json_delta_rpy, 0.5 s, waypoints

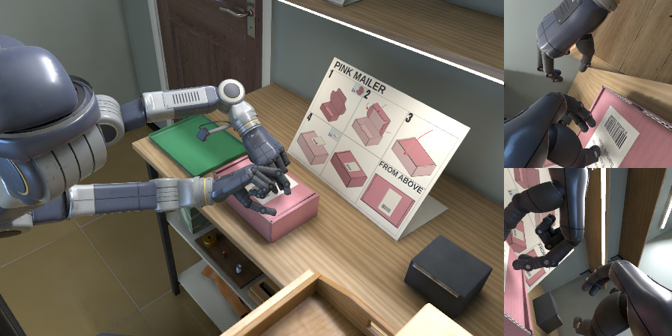R 470 -197 150, 47 -75 -45, 67 -2 74, 40, tips 15 20 125, 24 74 126, 6 74 125, -10 40 66, -22 39 59. L 546 -105 91, 25 -35 -90, 35 90 -25, 26, tips 13 -25 124, 23 -66 125, 6 -66 125, -10 -40 66, -21 -39 60. Base. Camera 5 -684 789, 49 60 -63, 77 -63 -1

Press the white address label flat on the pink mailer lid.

{"right": {"position": {"x": 12.1, "y": -61.8, "z": 25.3}, "rotation": {"roll": 3.9, "pitch": 1.1, "yaw": 4.7}, "thumb": {"thumb_x": 0.1, "thumb_y": -0.2, "thumb_z": 0.0}, "index": {"index_x": 0.0, "index_y": 0.6, "index_z": -0.5}, "middle": {"middle_x": 0.0, "middle_y": -0.2, "middle_z": -0.1}, "ring": {"ring_x": 0.0, "ring_y": 0.0, "ring_z": -0.3}, "little": {"little_x": 0.2, "little_y": 0.0, "little_z": 0.1}}, "left": {"position": {"x": -20.8, "y": 1.1, "z": -6.1}, "rotation": {"roll": 0.0, "pitch": 0.6, "yaw": -0.1}, "thumb": {"thumb_x": 8.1, "thumb_y": -0.1, "thumb_z": 0.4}, "index": {"index_x": 0.0, "index_y": -0.8, "index_z": 0.2}, "middle": {"middle_x": 0.0, "middle_y": -0.1, "middle_z": -0.2}, "ring": {"ring_x": 0.0, "ring_y": 0.0, "ring_z": -0.3}, "little": {"little_x": 0.0, "little_y": -0.2, "little_z": -0.1}}, "base": {"forward": -0.1, "left": 0.0, "turn_left": 0.0}}
